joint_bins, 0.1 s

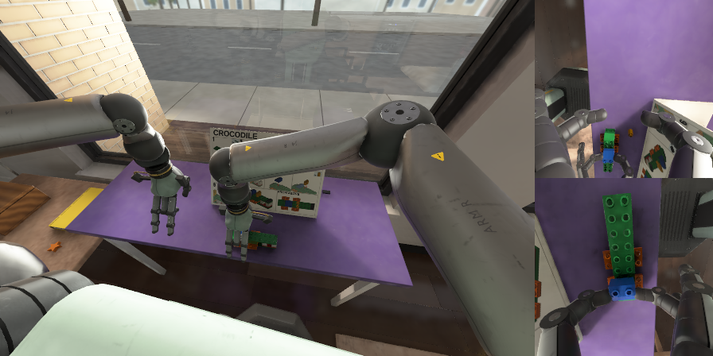R joints 101 -15 -107 92 -69 11 14, 377 155 53, -1 0 -100, -100 -5 1, 27, tips 0 -24 129, 23 82 144, 0 20 130, -23 78 145. L joints 126 71 -123 129 -84 9 -32, 395 360 131, 0 0 -100, 100 6 0, 43, tips 0 31 130, 23 -103 129, 0 -29 131, -23 -103 129. Torso joints 593. Base. Camera 132 20 609, 66 14 -73, 21 -98 0

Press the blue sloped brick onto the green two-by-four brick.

128 128 128 128 128 128 128 24 128 128 128 128 128 128 128 128 128 128 128 128 128 128 128 128 128 128 128 87 128 128 128 128 128 128 128 128 128 128 128 128 128 128 128 128
